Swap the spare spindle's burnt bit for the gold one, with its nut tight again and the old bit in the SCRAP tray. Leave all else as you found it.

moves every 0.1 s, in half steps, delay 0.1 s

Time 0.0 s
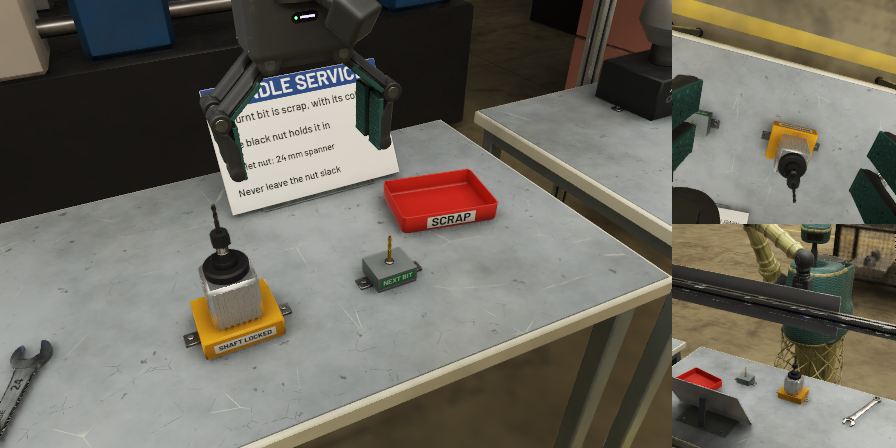C535 R491554349500600500407501464112e607467336

hold
B501500504
B504500516
B507500532
R494502501 B510500546
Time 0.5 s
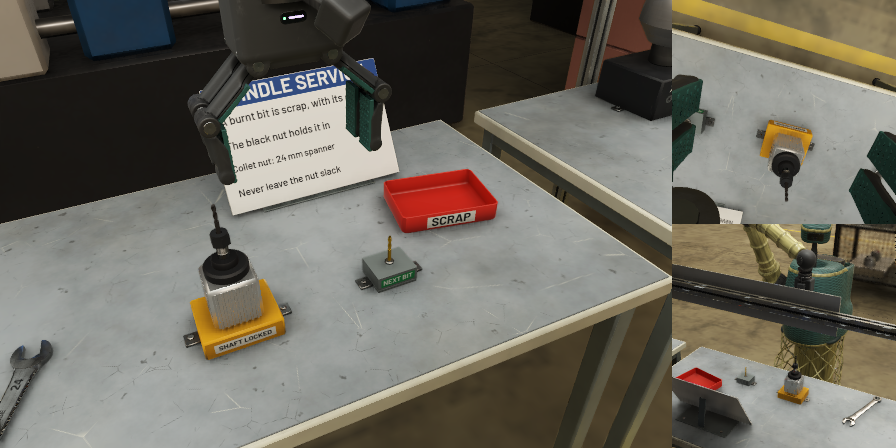C535 R487553347500600500408500461112e605467338

B513501557
R496500497 B515501565
B516501569
B517501569
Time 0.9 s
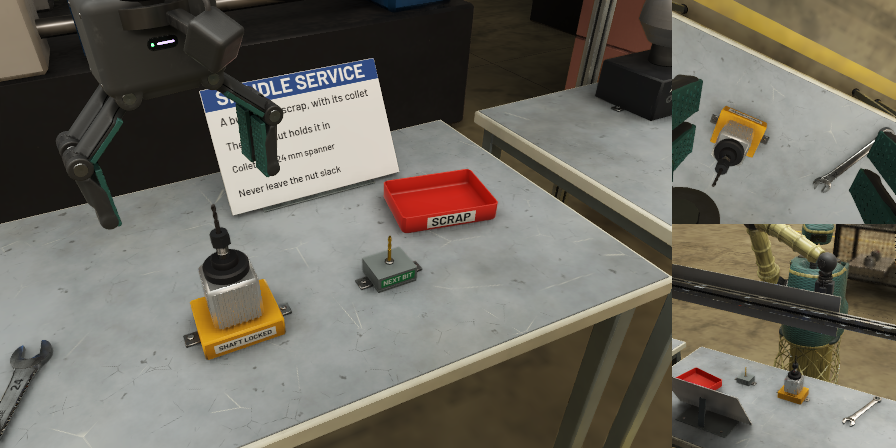C535 R465554334500600500416500446112e584467345

B516501567
B514501559
B511501549
B508500536
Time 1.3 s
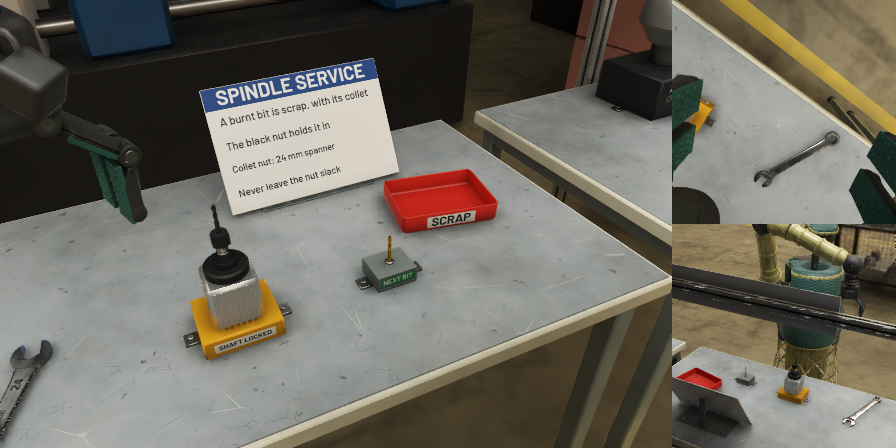C535 R445554317500600501428501431112e559467350

R504498501 B505500520
hold
R504500503
hold
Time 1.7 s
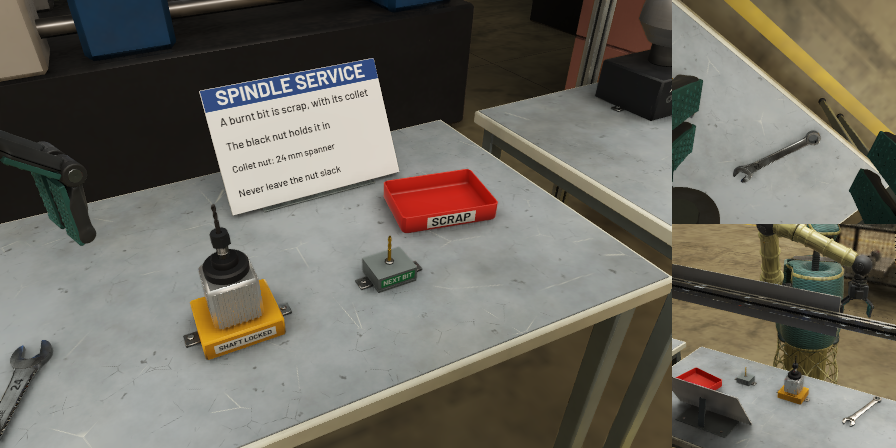C535 R440554312500600501432501427112e550467351

R500500500
hold
hold
hold
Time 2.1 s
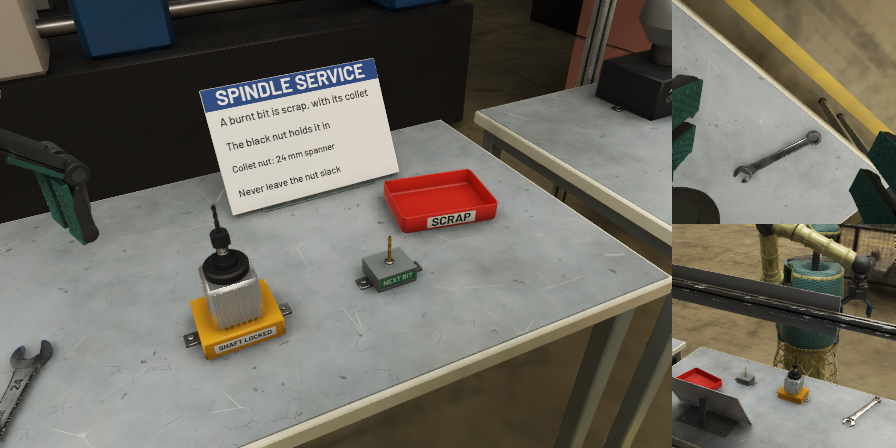C535 R441554312500600501432501427112e550467351

R500502502500502500500
R500508508500508498500
R500518520499516496500e499494487
R501526533499526494500e498492479
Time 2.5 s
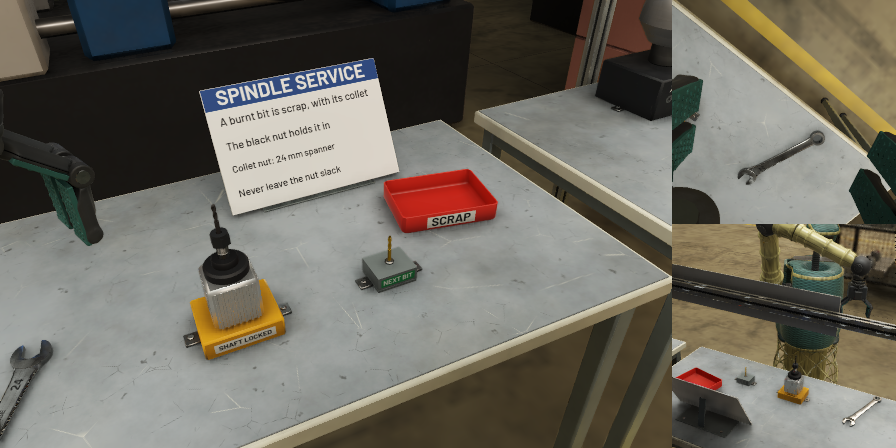C535 R441555314501600500429501430112e550467351

R501532543499536494500e497490475
R503534554499544494500e496488471
R507534567501552494500e497486465
R510534578501558494500e498486461
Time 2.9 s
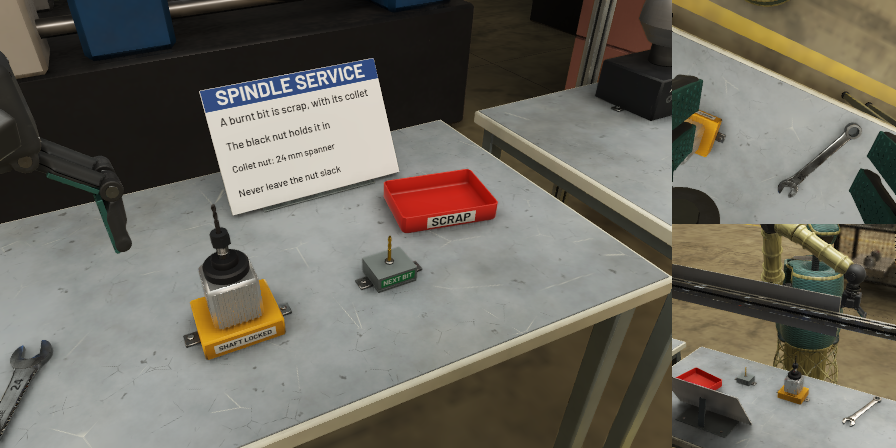C535 R441562324506600498412504453112e550464346

R513532586503562495500e497486456
R515524593505564497500e497484454
R519516596504566499500e500484453
R523506597506566501500e502484453
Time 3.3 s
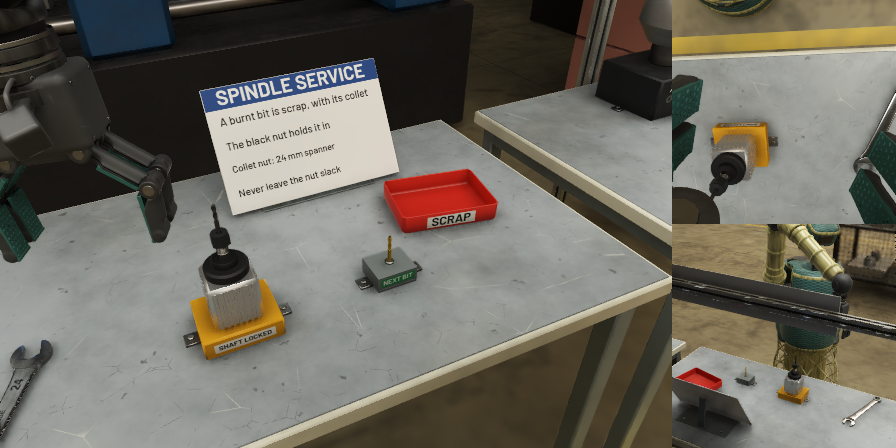C535 R444568344508600496400508500112e549461338

R525500595505564503500e501486455
R524492589507558504500e503488458
R524488581507552506500e502490462
R523486568507544506500e501492465
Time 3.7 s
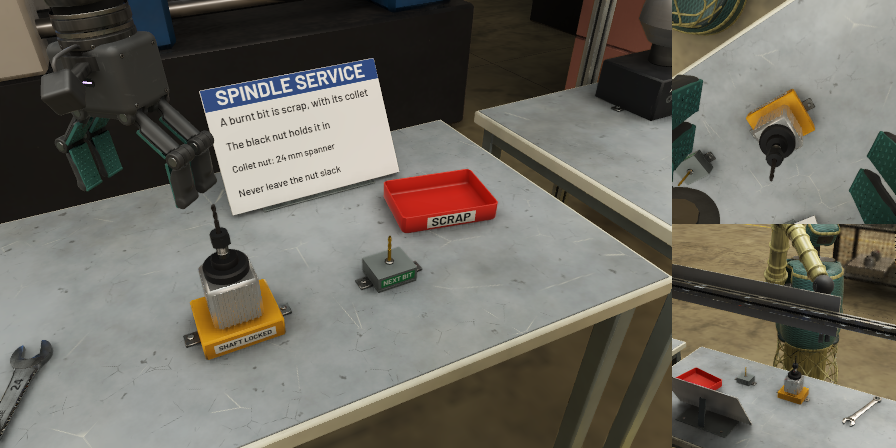C535 R450568364504600497411505545112e550459329

R522488554505534503500e500494471
R515490538504524503500e500496480
R508494522504512503500
R503498507502504500500
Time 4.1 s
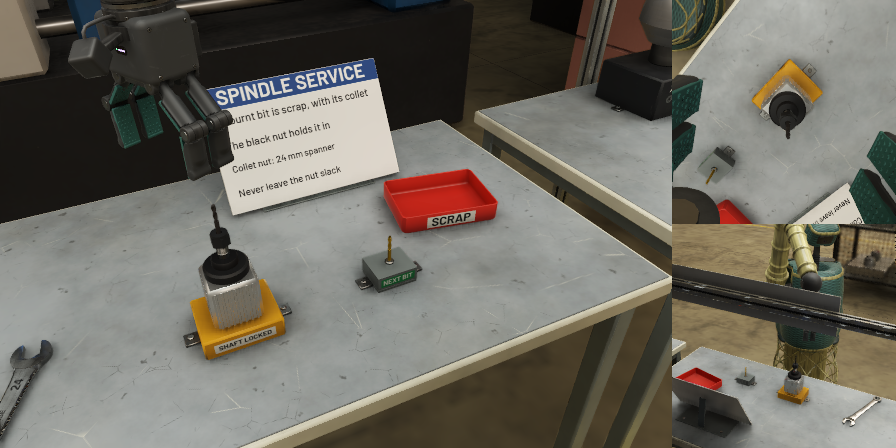C535 R454565374500600499424501565112e550457324

R500500500
hold
hold
R504512509500510500460
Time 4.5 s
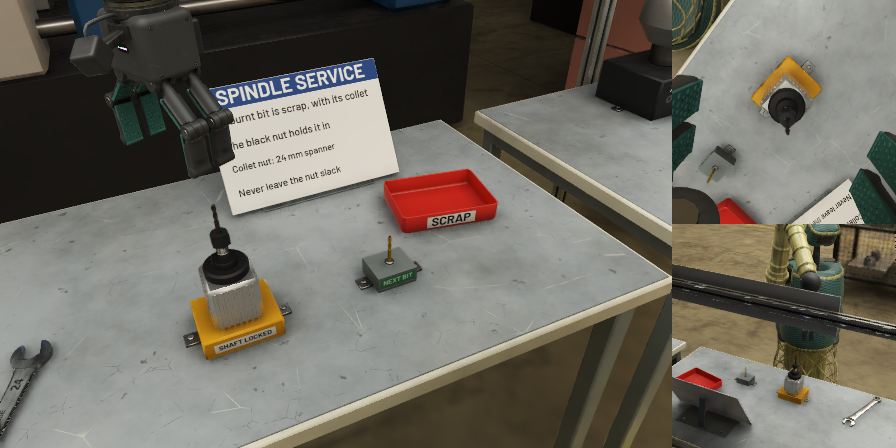C535 R454565375500600500424500565112e550457323

R507524518500522500460
R506532522500530500460
R507534526502532500460
R509536526502532500475
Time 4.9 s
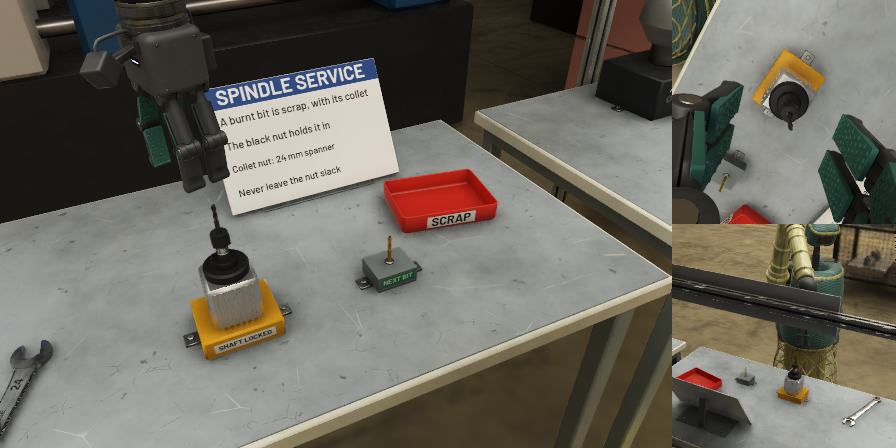C535 R455571379500600500437500577066e547458322

R509536526502532500500
R508532522500530500500
R507526518500524500500
R504514509500514500500
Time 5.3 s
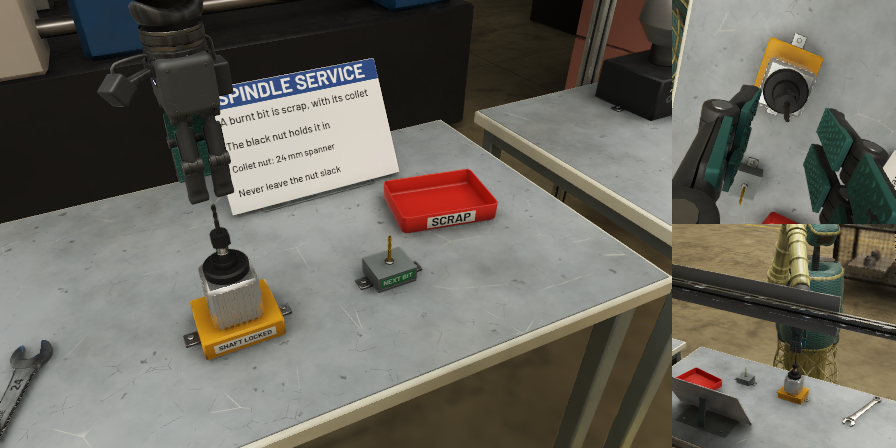C535 R457578384500600500456500590046e541460321

hold
hold
hold
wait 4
R498516498500500500496
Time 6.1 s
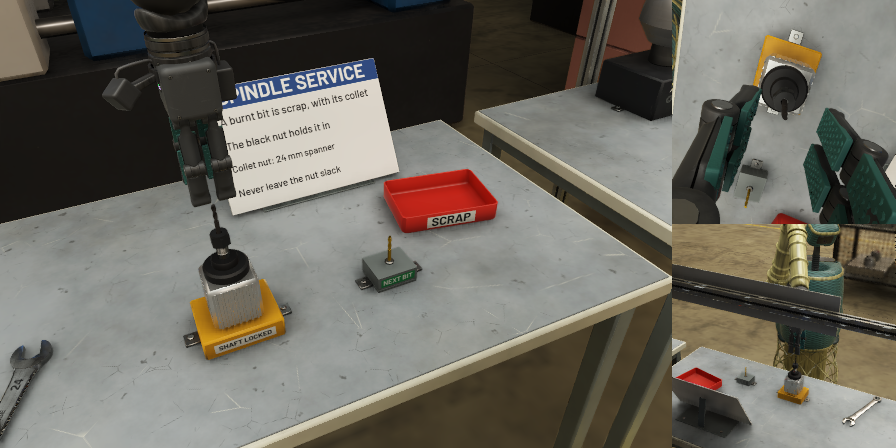C535 R457579385500600500460500591046e539461321

R498536500e487508514
R498558500e479514520
R500568500e475518521
R500560500e476516517
